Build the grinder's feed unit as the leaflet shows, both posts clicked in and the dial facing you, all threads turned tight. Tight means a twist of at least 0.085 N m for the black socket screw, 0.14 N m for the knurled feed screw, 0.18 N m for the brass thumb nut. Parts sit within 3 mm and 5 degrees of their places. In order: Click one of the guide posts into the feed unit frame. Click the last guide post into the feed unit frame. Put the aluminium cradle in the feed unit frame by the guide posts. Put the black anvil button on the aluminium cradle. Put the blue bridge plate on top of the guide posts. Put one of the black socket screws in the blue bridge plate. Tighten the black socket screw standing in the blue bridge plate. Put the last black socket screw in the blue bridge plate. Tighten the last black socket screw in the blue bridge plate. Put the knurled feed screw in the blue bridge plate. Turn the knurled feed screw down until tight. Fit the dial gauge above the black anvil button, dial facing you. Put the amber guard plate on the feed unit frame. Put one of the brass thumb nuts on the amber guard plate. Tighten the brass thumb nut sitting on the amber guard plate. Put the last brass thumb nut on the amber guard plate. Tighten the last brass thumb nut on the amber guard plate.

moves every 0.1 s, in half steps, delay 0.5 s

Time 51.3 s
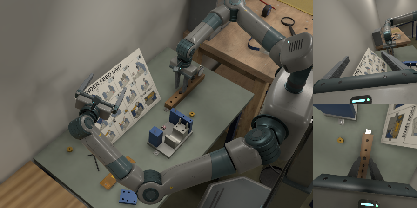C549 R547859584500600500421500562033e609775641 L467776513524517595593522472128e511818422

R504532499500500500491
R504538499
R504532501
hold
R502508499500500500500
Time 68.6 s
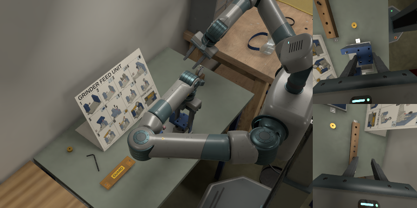C549 R557830601464592516428462558050e638761652 L547849523501600500579499438058e503793451

hold
hold
hold
L501500497500500500519
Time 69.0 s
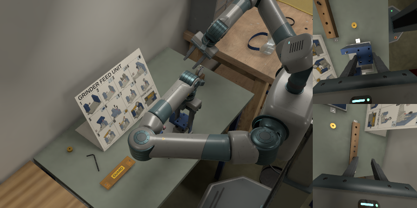C549 R557830601464592516428462558050e638761652 L547849523501600500579499438058e503793451

hold
hold
L501498497
R501500497499500498496 L501494497
R499506492497500492500 L498476494
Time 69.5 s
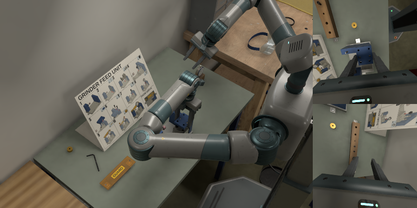C549 R557830601464592516428462558050e638761652 L547849523500600500579499438058e503793452

R496516482493500485494 L489458487501500502500
R491530473490500476500 L467448465501498508500
R488546464485500467492 L444448441502494512500
R486564458483500461500 L422458419501492516500
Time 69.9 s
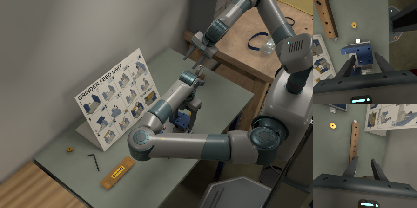C549 R557830601464592516428462558046e638761652 L547849522501600500579499438077e503793451

R485580456482500460496 L409468404504492518500
R487594460483500463500e419546472 L402476398504492520500e517448355
R491602467485500469500 L402478396504492520500
R495592479491500480500 L400476397503490520500
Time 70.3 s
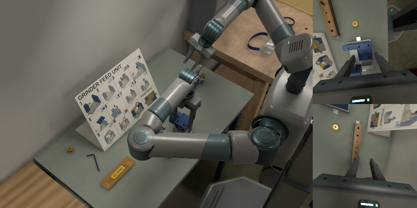C549 R555834598474596511425473560032e632762650 L543842519498600500579502439077e502788447

R500576487 L402476398503490520500
R501552496499500496500 L400478397503490520500
R501532497 L400478397504492520500
R501516497 L400478397504492520500
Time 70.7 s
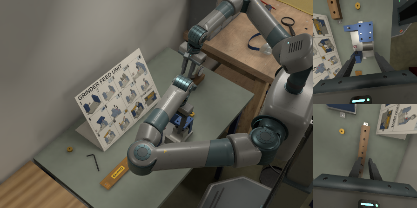C549 R553846592493600503421492561028e622766647 L530839506489599502581510442077e503785431

R502506499 L400478397505492521500e563502380
L403478400505492521500e565496392
L409478406504492520500e562500403
L425480420504492518500e553502425
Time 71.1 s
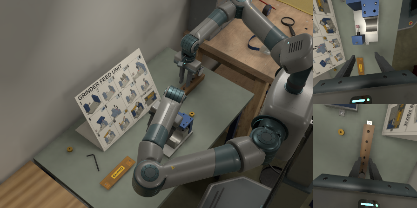C549 R553858590500600500421500561028e616774645 L512835488478597503582521447077e511780403

L439484436503494514500
L458488455501496510500
L471492472
L486494484501498504500
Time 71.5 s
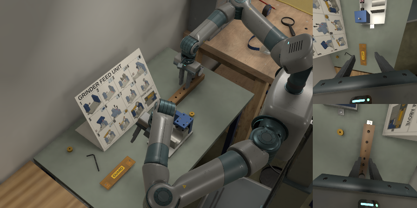C549 R552859590500600500421500561028e615775645 L497832472467594505582531451077e521780385

hold
hold
hold
hold
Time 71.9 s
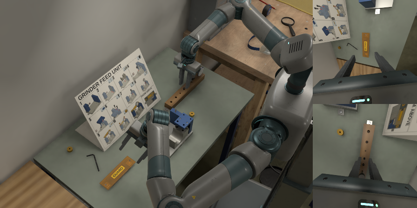C549 R552859590500600500421500561028e615775645 L488830463462592505581536454077e527780377

hold
hold
L505498503
L506496504
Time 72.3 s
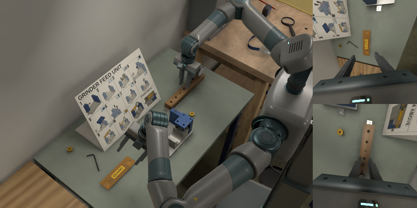C549 R552859590500600500421500561028e615775645 L487830462461592506581537455077e528781376

hold
L503496503
L503498501
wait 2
R504510499500500500497
R506522498498500501494
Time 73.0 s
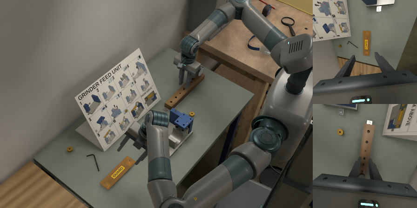C549 R552859590500600500421500561028e615775645 L487830463461592506581537455077e528781376

R506530498
R506530498
R504524499
R502518499
hold
R503504501500500500497
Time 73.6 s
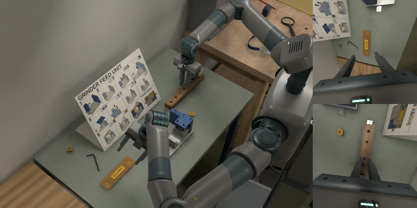C549 R553860590500600500421500561022e615775645 L487830463461592506581537455077e528781376

hold
R504498501500500500481
hold
hold
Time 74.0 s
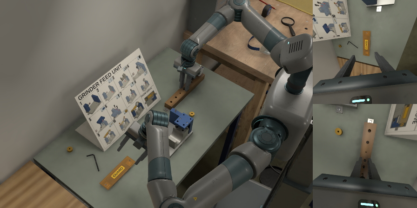C549 R553865590500600499421500561022e615778645 L487830463461592506581537455077e528781376

hold
hold
hold
R502478499
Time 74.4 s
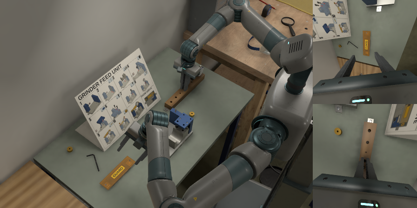C549 R553865590500600499421500561009e615779645 L487830463461592506581537455077e528781376

R503456495
R502426480e490454491
R499408460
R496406432
R494414407
R493430384
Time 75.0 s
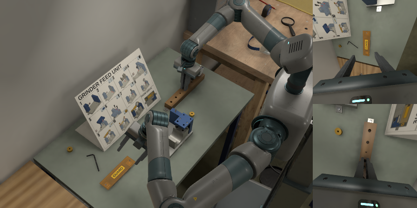C549 R553863590500600499421500561009e615777645 L487830463461592506581537455077e528781376

R493442374
R493452367e414460426
R493454367500500500500
R495456367
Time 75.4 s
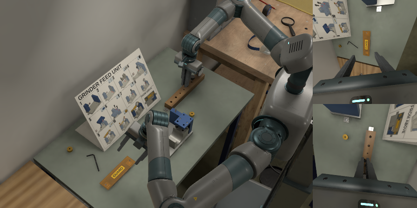C549 R552849581500600499421500561009e611769642 L488830463461592506581537455077e528781376

R495456367
R494458369
R494464375
R496488400
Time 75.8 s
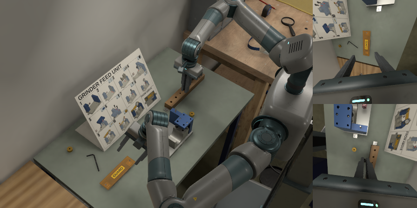C549 R551841561500600500421500561009e598762631 L487830463461592505581537455077e528781376

R499512429
R500530462
R501534483
R503530495
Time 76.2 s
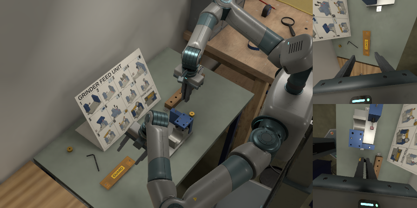C549 R549834541500600500421500561009e586757617 L487830463461592506581537455077e527781376

R504522499e495510497
hold
hold
hold
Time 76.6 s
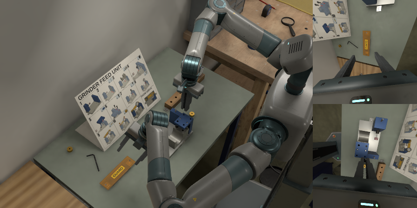C549 R549837532500600500421500561009e581757610 L487830463461592506581537455077e527781377

hold
hold
hold
R501502502
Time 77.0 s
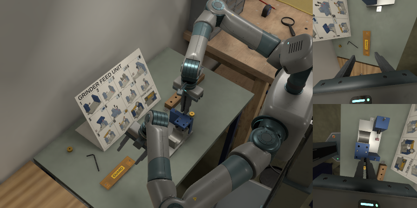C549 R549840531500600500421500561009e580759609 L487830463461592506581537455077e527781377

R500506500
R498510501
R500512500
R501514502
R503514501
R504514501
R504514501
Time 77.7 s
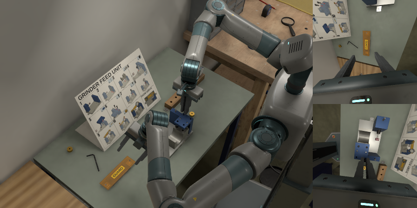C549 R548841531500600500421500561009e579759609 L487830463461592506581537455077e527781376

R503514501
R503514501
R503514501
hold
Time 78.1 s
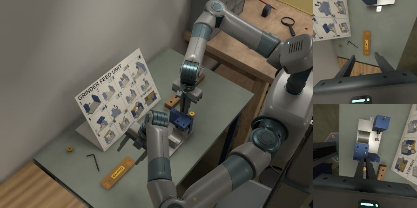C549 R548843531500600500421500561009e579761609 L487830463461592506581537455077e527780376

R503498501
hold
hold
hold
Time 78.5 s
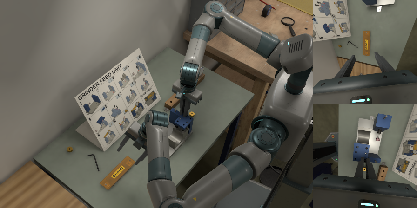C549 R548846531501600500421501561008e579763609 L487830463461592506581537455077e527780376

hold
hold
R501498502501544502500
R501498502501588502500
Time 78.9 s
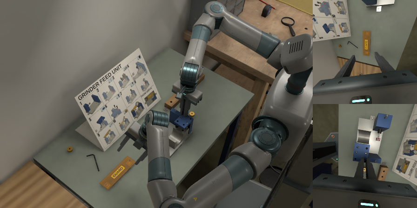C549 R548846531500600500421500561008e579763609 L487830463461592506581537455077e527781377

R501498502501626502500
R501498502500642500500e500482494
R501498502500646500500
R501498502500648500500
R503498501501648502500e502474493
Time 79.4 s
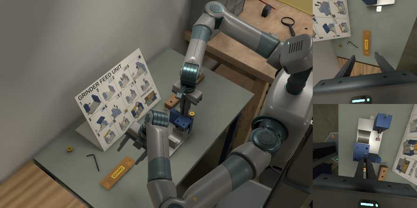C549 R548846531500600500423500564008e579763609 L487830463461592506581537455077e527781377

R503498501501648502500
R503498501501648502500
R503498501498648501500e503474489
R503498501498648501500
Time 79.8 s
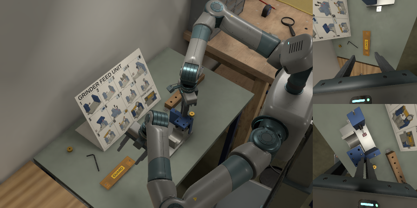C549 R548846532500600500493500600008e579759608 L487830463461592506581537455077e527780377

R503498501501634502500
R502498499501560502500
R502498499500474500511
R502498499500402500500
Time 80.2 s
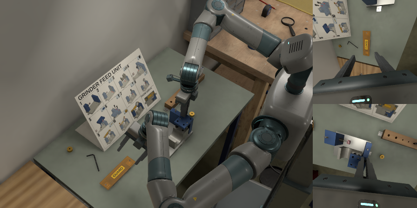C549 R548846532500600500559500581008e579756608 L487830463461592506581537455077e527780376

R502498499500368500500
R503500501500356500500e496526508
R504500501500352500500
R503498501500352500500
